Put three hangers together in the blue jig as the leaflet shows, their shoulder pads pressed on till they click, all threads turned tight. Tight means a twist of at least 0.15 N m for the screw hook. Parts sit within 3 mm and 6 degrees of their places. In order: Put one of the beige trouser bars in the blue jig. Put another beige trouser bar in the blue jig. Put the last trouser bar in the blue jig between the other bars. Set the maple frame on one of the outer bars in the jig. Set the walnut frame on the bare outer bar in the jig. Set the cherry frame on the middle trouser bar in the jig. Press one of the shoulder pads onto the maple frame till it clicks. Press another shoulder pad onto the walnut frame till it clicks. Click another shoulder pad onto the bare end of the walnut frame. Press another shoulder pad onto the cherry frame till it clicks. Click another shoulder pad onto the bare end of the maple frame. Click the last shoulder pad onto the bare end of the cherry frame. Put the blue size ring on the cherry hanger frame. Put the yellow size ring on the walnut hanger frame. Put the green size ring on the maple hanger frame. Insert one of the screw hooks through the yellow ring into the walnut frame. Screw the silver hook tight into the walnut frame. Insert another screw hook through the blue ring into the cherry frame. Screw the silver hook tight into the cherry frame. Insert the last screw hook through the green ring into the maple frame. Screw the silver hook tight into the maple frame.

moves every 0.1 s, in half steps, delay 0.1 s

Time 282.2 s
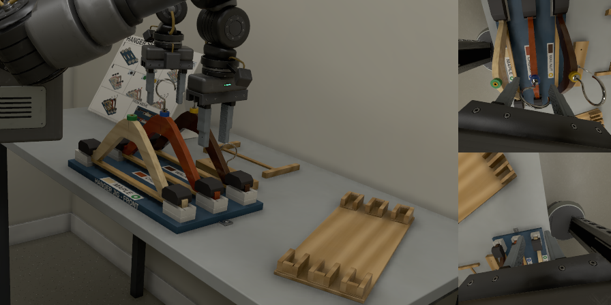C517 R500578518500600500427500432039e514487463 L469578591500600500587500550060e439488641

L498498500500374500500e501508504
L500500500500380500500
L500500500500420500500
L500500500500462500500
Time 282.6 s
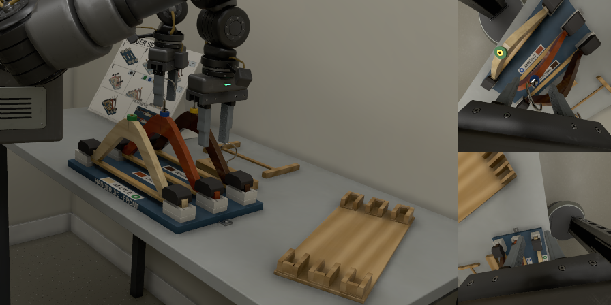C517 R500578518500600500427500432039e514487463 L469578591500600500515500599060e440490642

hold
hold
L498500500500502500460
L500500500500500500460
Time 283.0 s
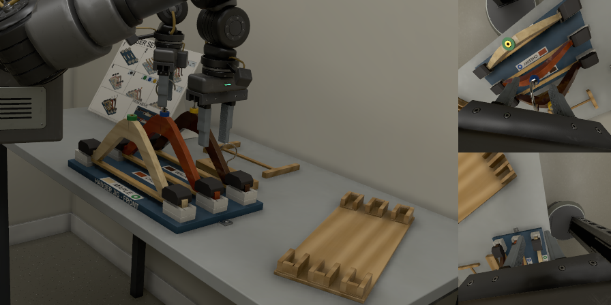C517 R500578518500600500427500432039e514487463 L469578592500600500506500600060e440490642

L500500500500500500460
L500500500500500500460
L498500500500500500467
hold
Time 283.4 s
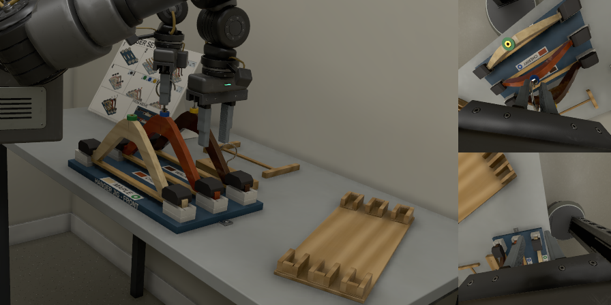C517 R500578518500600500427500432039e514487463 L469578592500600500506500600018e440490642

hold
L500500500
L500500500500508500500
L500500500500546500500
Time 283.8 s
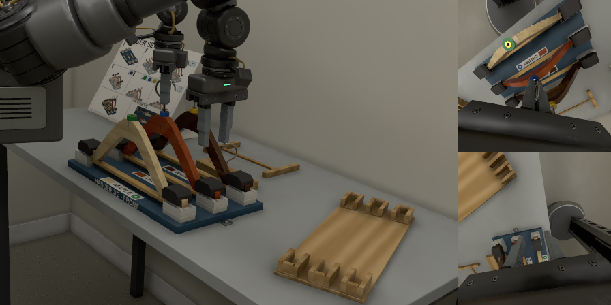C517 R500578518500600500427500432039e514487463 L469578591500600500506500600004e440490642

L500500500500590500500e499490496
L500500500500620500500
L500500500500626500500
L500500500500626500500e497490495
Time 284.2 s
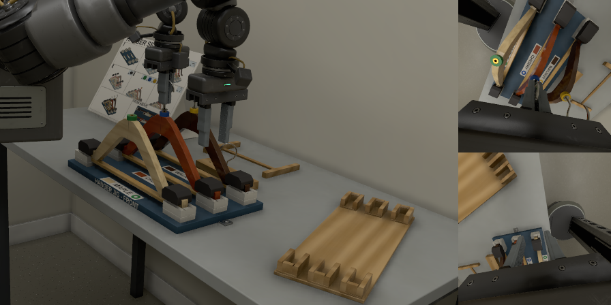C517 R500578518500600500427500432039e514487463 L469578592500600500560500580003e440489641

L500500500500626500500
L500500498500628500500
L500500498500628500500e497490495
L500500500500628500500
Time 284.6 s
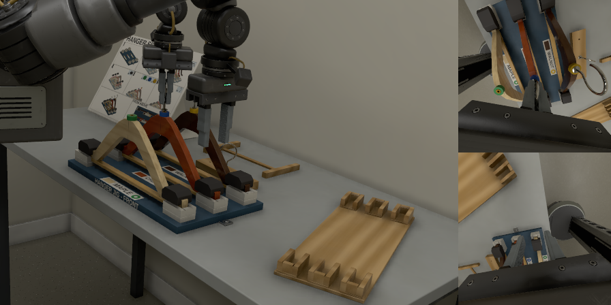C517 R500578518500600500427500432039e514487463 L469578591500600500600500510003e439487640

L500500500500628502500
L498500500500626502500e497490495
L498500500500626502500
L498500500500628500500
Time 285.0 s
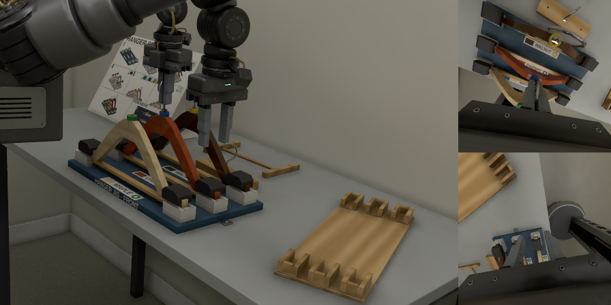C517 R500578519500600500427500432039e514487463 L469578591500600500567500426003e438485639

L498500500500628500500e497490495
L500500502500628502500
L500500502500628502500
L500500502500626502500e497490493
